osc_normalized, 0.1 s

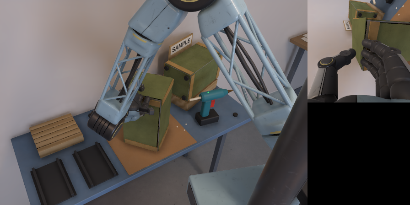R 568 310 321, 82 -47 -33, -28 17 -94, 13, tips 0 -20 175, 30 16 178, 0 17 178, -30 16 178. Base. Camera -243 426 986, 74 -16 -65, -19 -98 3

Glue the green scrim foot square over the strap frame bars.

[-0.040, 0.023, 0.011, 0.000, 0.000, 0.000, 0.83, 0.000, 0.000, 0.000, 0.000, 0.000, 0.000, 0.000, 0.000, 0.000, 0.000, 0.000, 0.000, 0.000, 0.000, 0.000]
